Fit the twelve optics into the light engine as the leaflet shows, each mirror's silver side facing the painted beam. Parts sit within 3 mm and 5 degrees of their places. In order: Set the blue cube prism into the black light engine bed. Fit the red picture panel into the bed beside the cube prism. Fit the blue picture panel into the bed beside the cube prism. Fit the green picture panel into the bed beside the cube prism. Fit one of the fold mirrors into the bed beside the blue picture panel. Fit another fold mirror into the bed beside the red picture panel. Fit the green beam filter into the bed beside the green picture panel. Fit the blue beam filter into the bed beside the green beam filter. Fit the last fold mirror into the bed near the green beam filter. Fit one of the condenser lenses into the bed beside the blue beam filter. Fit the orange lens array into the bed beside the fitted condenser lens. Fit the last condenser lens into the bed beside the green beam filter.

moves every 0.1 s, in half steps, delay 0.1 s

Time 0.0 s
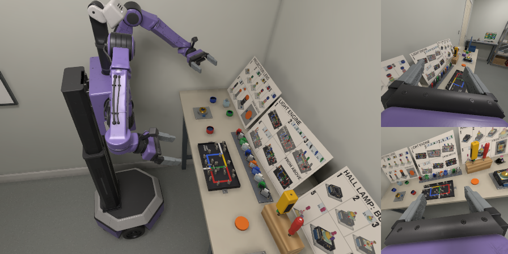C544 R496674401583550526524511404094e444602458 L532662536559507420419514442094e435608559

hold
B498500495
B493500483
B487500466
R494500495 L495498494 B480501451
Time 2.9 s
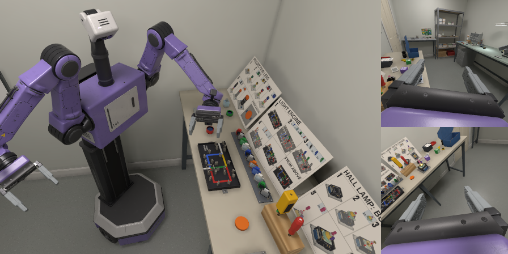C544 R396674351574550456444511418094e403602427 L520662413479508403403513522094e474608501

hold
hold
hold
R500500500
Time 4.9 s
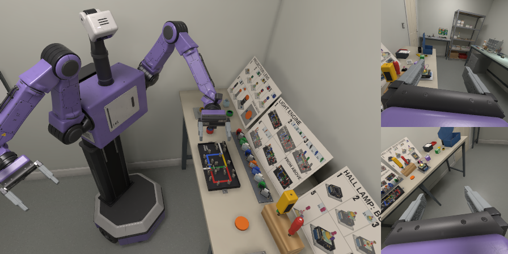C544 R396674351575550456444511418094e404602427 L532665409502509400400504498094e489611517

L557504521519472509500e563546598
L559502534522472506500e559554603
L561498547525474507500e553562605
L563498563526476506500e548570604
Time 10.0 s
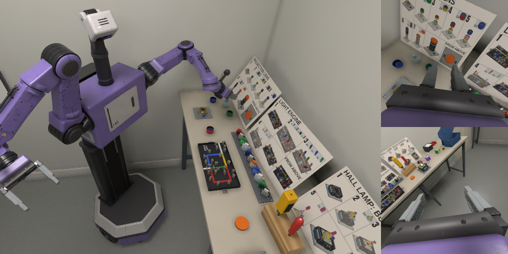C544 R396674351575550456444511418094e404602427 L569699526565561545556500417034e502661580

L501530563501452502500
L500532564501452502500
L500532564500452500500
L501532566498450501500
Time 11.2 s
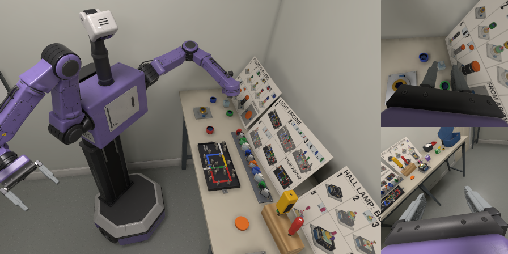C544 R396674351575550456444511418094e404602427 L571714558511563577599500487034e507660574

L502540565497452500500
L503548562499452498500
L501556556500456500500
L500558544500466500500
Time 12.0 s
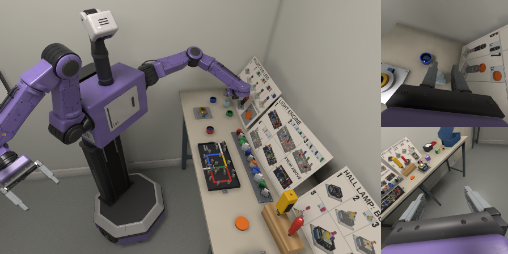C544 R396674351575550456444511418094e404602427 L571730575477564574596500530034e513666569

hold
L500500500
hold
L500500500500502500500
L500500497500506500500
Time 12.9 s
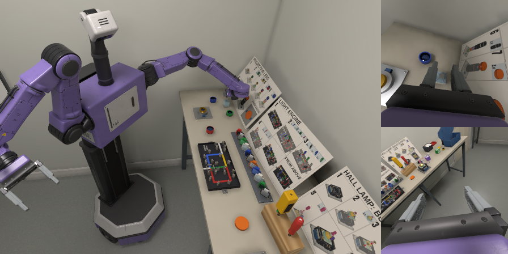C544 R396674351575550456444511418094e404602427 L571731575481565574597500526034e512666570

L499514498
L500522500
L500530500
L500532500
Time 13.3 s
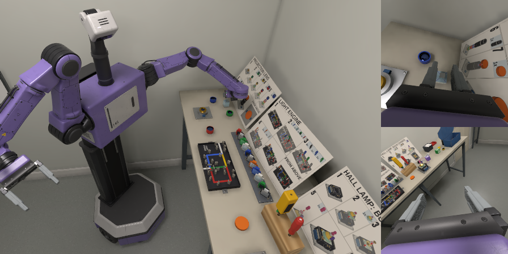C544 R396674351575550456444511418094e404602427 L571733574482564574597500523034e512667570

L500530500500502500488
L500524500
L500516500
L500510500500500500500
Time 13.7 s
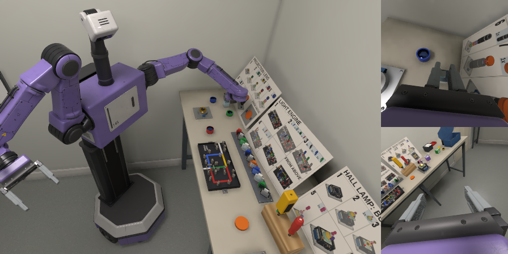C544 R396674351575550456444511418094e404602427 L572737574483564575597500523022e513669569

hold
hold
hold
L500500500500500500478
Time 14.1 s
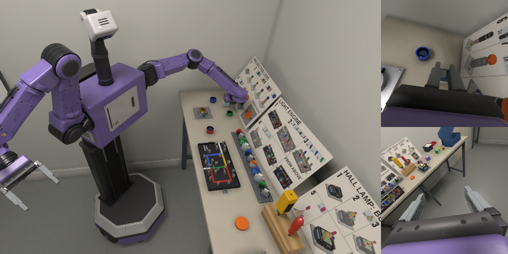C544 R396674351575550456444511418094e404602427 L572739574483564575597500523022e513669569

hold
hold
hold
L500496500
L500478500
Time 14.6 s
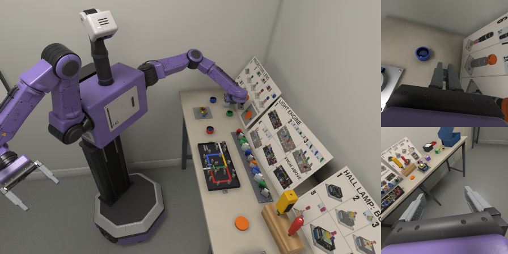C544 R396674351575550456444511418094e404602427 L572739574483564575597500523013e513669569

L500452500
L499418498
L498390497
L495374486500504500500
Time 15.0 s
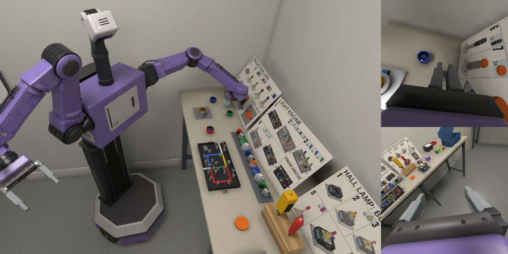C544 R396674351575550456444511418094e404602427 L572730574483565575597500522014e512667570

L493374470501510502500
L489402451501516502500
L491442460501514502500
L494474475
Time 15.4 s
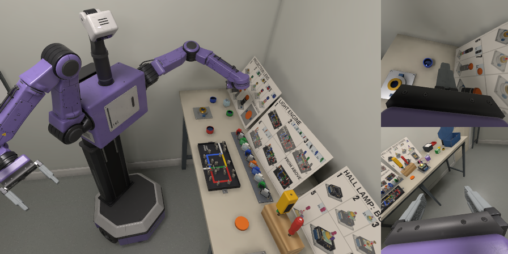C544 R396674351575550456444511418094e404602427 L570712570488565575599499517000e509659573

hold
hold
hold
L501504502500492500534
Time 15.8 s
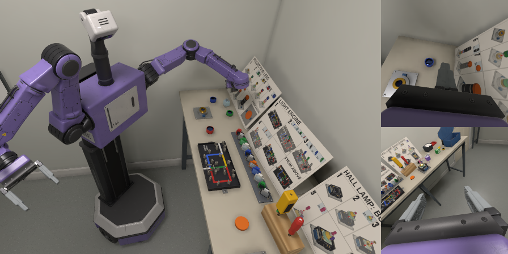C544 R396674351575550456444511418094e404602427 L570710568489564576599500514000e508657572

L501508504500484500500
L503524515500476500500
L506544525500474500500
L507574537500480500500
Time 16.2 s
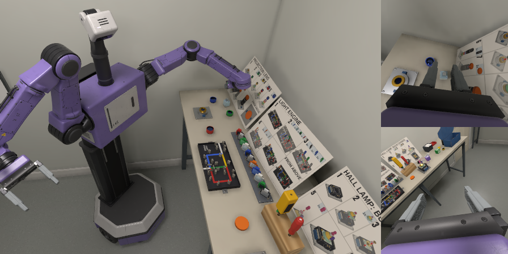C544 R396674351575550456444511418094e404602427 L570712569482564575597500523034e510657571

L508592541
L504592536
L502576523
L501548512
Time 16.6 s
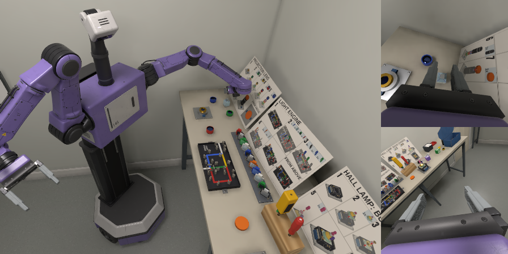C544 R396674351575550456444511418094e404602427 L572726575477564573595500530034e512664569

L501524504
hold
hold
hold
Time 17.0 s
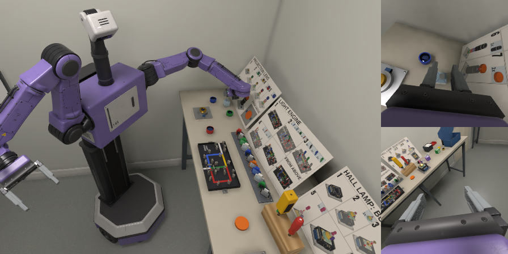C544 R396674351575550456444511418094e404602427 L572730576477564573596500530034e512667569

L499500498500496500500
L500502497500494500500
L500506497
L500510497
L499518498
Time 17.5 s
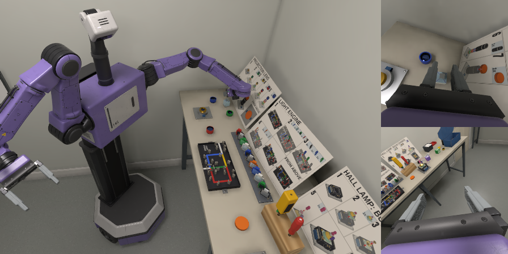C544 R396674351575550456444511418094e404602427 L572731575476564573595500532034e513667568

L500526500
L500530500
L500532500500500500488
L500528500
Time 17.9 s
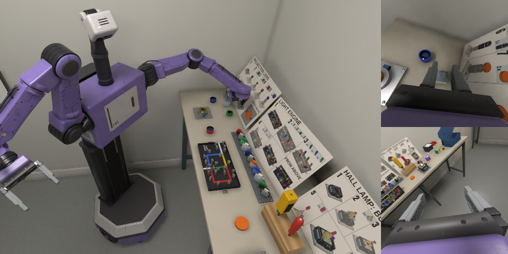C544 R396674351575550456444511418094e404602427 L572734575475564572595500532034e514668567

L500520500
L500512500
L500506500
hold
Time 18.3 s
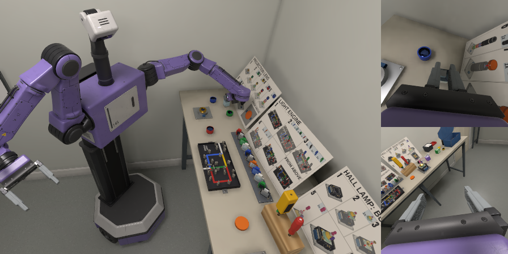C544 R396674351575550456444511418094e404602427 L572738575475564573595500532022e514670566

hold
hold
L500500500500500500478
hold
hold
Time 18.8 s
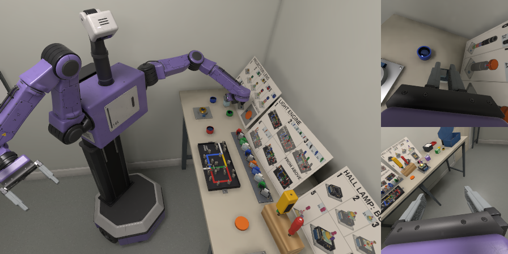C544 R396674351575550456444511418094e404602427 L572739575475564572595500532014e514670566

hold
L499488498
L499466498
L500434500
L499402498
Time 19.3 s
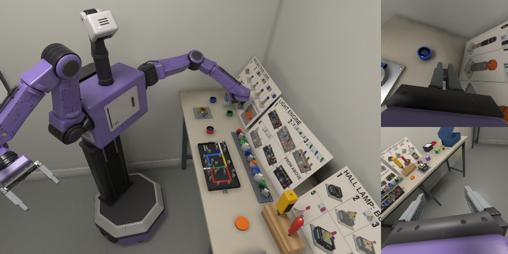C544 R396674351575550456444511418094e404602427 L572737575475564572595500532013e514669567

L497380492500502500500
L495370479500506500500
L489384454500516500500
L483408421503530500500e485432496
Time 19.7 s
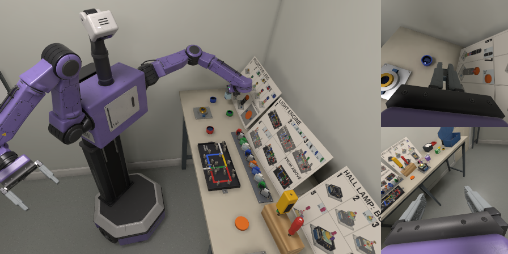C544 R396674351575550456444511418094e404602427 L572720574477565572595500531013e511662570

L477440393503540500500e492438486
L471468375501546502500
L469486369500548500500
L470496366500550500500
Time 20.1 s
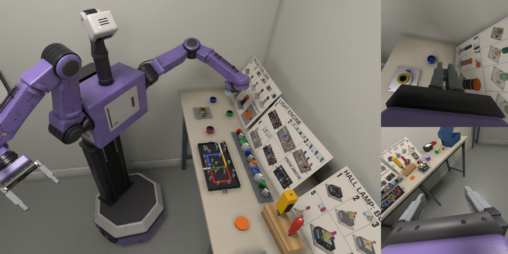C544 R396674351575550456444511418094e404602428 L568708560491564576599500512013e510652569

L472498365500550500500
L470500363498552501500
L471500361498552501500
L471500361498552501500
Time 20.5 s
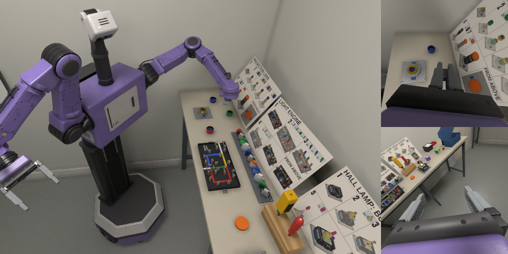C544 R396674351575550456444511418094e404602427 L563707538513564576599499484013e512649564

L469502362500552500500
L469502362500552500500
L471502361500552500500
L470502359498552501500
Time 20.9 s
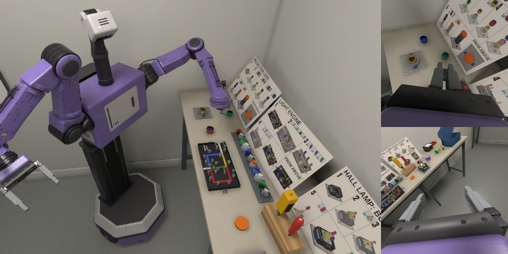C544 R396674351575550456444511418094e404602427 L558707516534564569590500456013e515647554

L470502359498552501500
L470502359498552501500
L470502359498552501500
L468502357498552501500
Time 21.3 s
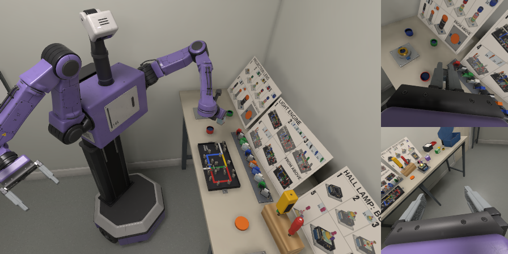C544 R396674351575550456444511418094e404602428 L553707494552564557574500433013e519645542

L468502357498552501500
L468500357500552500500
L468502357500554500500
L467506356498554501500
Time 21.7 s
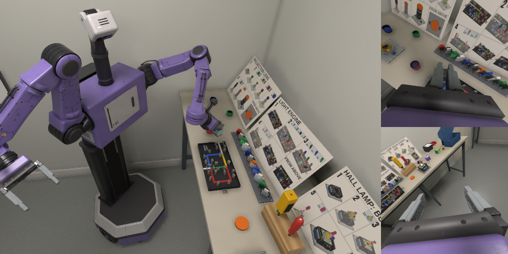C544 R396674351575550456444511418094e404602428 L548707471566564540552500415013e520645529

L468522360498552501500
L469546369498548501500
L475576397498538501500
L484600433498526501500
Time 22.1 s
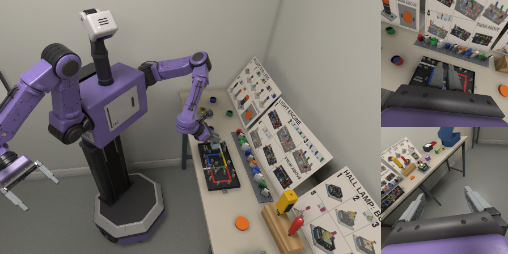C544 R396674351575550456444511418094e404602428 L543710449574564521526501404013e520648516

L491606467
L496594488
L498568497
L499538498
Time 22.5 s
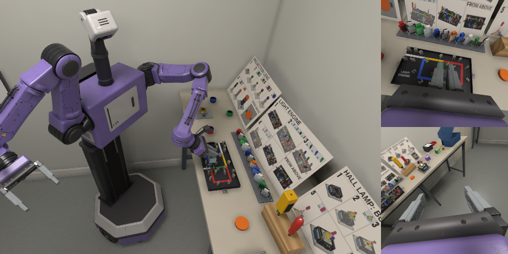C544 R396674351575550456444511418094e404602427 L541726441576564512516500401013e521658509

hold
hold
hold
hold
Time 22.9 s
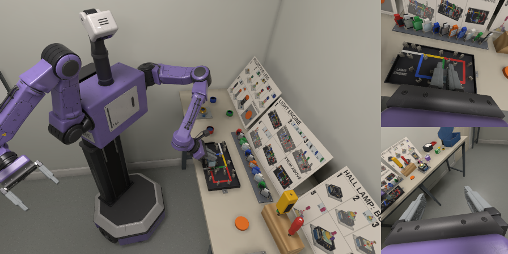C544 R396674351575550456444511418094e404602427 L541730441576564512515500401013e521661508

L498482501
L498462501
L497440500
L496436501500500497500
L497474500
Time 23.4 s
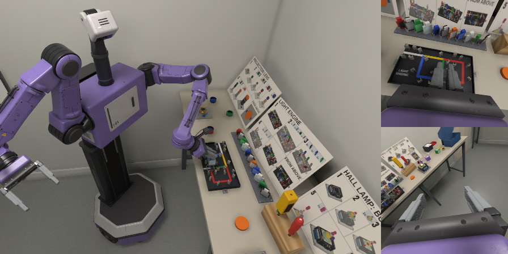C544 R396674351575550456444511418094e404602427 L541726441576564512515500401013e521658509

L497524500
L500554500
L500554500
L500536500
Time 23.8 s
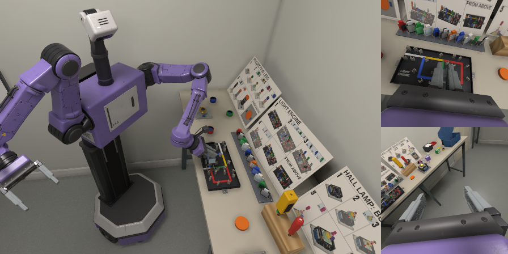C544 R396674351575550456444511418094e404602427 L540726441576563512515500401013e521658508

hold
hold
hold
hold
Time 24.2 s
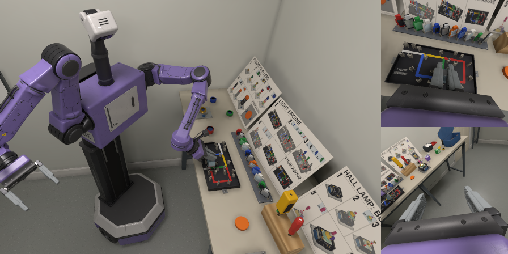C544 R396674351575550456444511418094e404602427 L540730441576563512515500401013e521660507

hold
L500504500
L500508497
L500514497
L499518498
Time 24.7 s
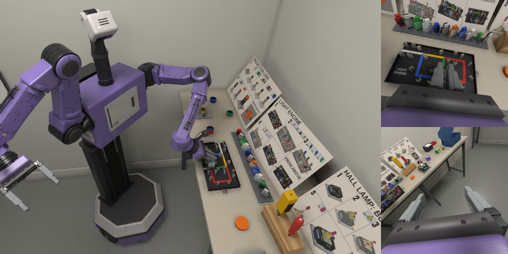C544 R396674351575550456444511418094e404602427 L540731441576563512515500401013e521661507

L500522500
L500524500
L500522500
L498516501
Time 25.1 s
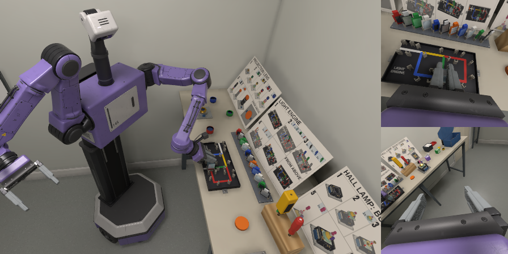C544 R396674351575550456444511418094e404602427 L540734440576563512515500401013e521663506

L498510501
L498506501
hold
hold
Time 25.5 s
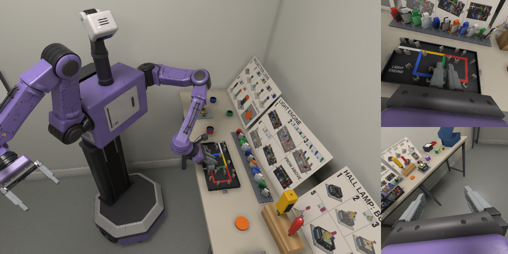C544 R396674351575550456444511418094e404602427 L540736440577563512515500401013e521664506

hold
L500506500500502500510
L500506500500502500507
hold
hold
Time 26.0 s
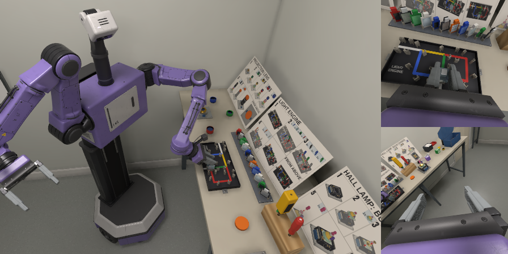C544 R396674351575550456444511418094e404602427 L540737440577563511515500401022e521664506

L500486503
L498464501
L511444515500506500500
L528436539502516499500
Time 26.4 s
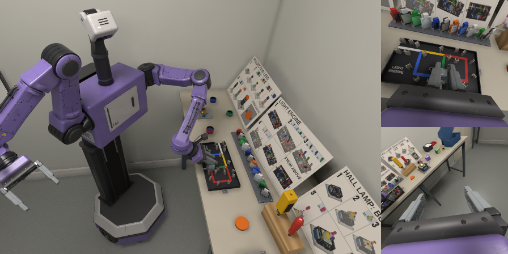C544 R396674351575550456444511418094e404602427 L540735441577563511514499401020e521663506

L549444568502528499496
L568464591500536497500
L579482606500542497500
L581494612500544497500
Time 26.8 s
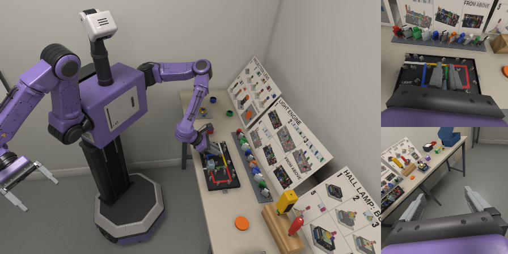C544 R396674351575550456444511418094e404602427 L547726449578562502502500400016e524658523

L580498610500546497500
L577498610499546496500
L578498611499546496500
L578498611499546496500
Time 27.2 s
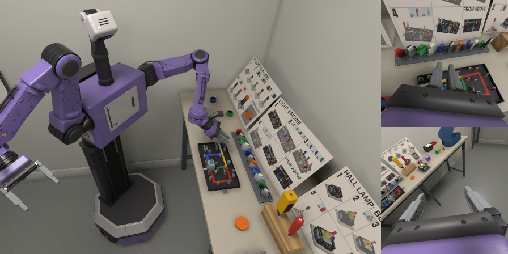C544 R396674351575550456444511418094e404602427 L561725466577562482477501403016e519662555

L581500612498546497500
L580500610498548497500
L577506607498546497500
L574514599496544495500
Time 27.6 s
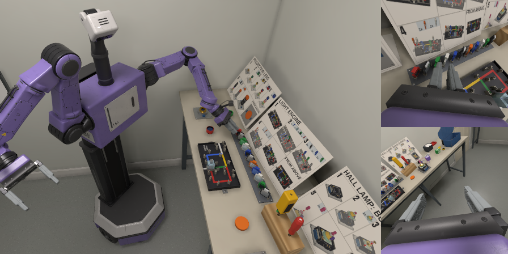C544 R396674351575550456444511418094e404602427 L574726484570561463452501412016e504671580

L560526580496534495500
L541536554496522495500
L523538528
hold
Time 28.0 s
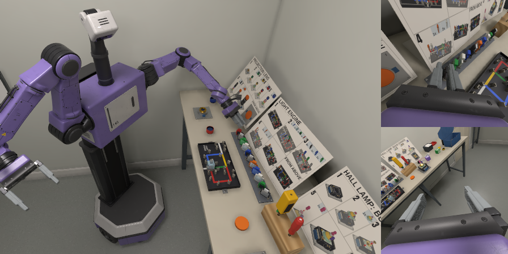C544 R396674351575550456444511418094e404602427 L584729498562559448435501424016e496675587

hold
hold
hold
hold
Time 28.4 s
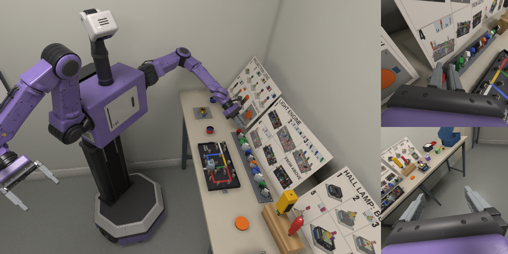C544 R396674351575550456444511418094e404602427 L586732500561558447434501425016e496675587

L497502500
L496502501498500501500
L496506501
L498510501
L498522501
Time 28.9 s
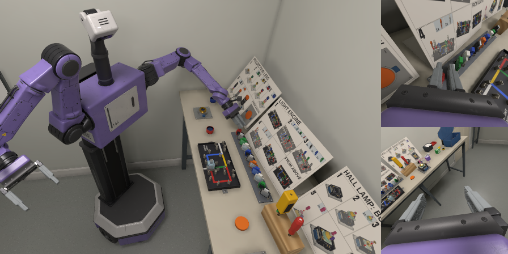C544 R396674351575550456444511418094e404602427 L585733500561558447434501425016e496676587

L500530500
L500536500
L500534500
L500528500
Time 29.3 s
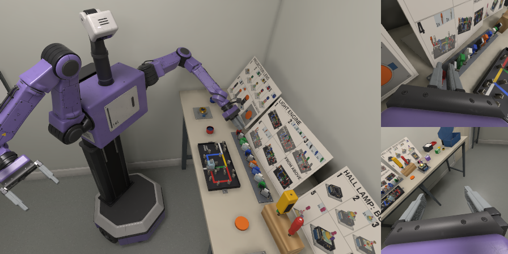C544 R396674351575550456444511418094e404602427 L585737500561558446434500425016e497675586

L500518500
hold
hold
hold
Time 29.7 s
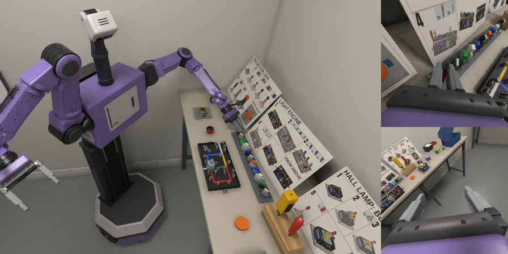C544 R396674351575550456444511418094e404602427 L585741500561558446434500425016e498675585

hold
L500500500500500500484
hold
hold
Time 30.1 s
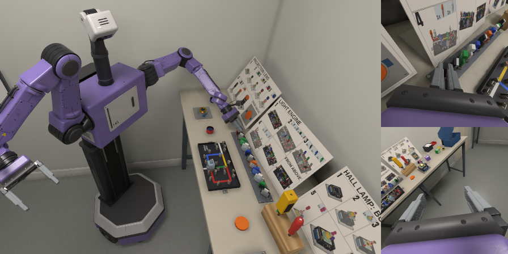C544 R396674351575550456444511418094e404602427 L585741500561558446434500425011e498675585

hold
L500490500
L498472501
L497442500
L496412495
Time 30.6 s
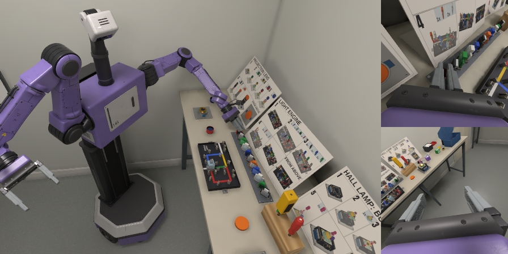C544 R396674351575550456444511418094e404602427 L585739500561558446434500425011e498675585

L484404477500494500500
L467414447501482502500
L453438421501472502500
L444462402500464500500
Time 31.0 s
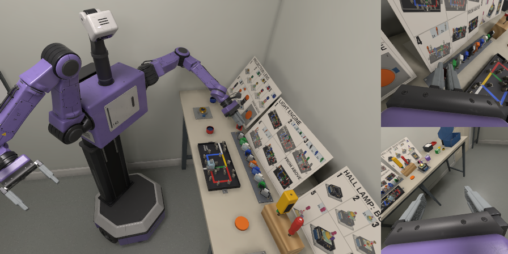C544 R396674351575550456444511418094e404602427 L582725495563559450438500422011e495676587

L437482392499460498500e578458434
L435492389498458497500
L431496387498458497500
L431496387499458498500
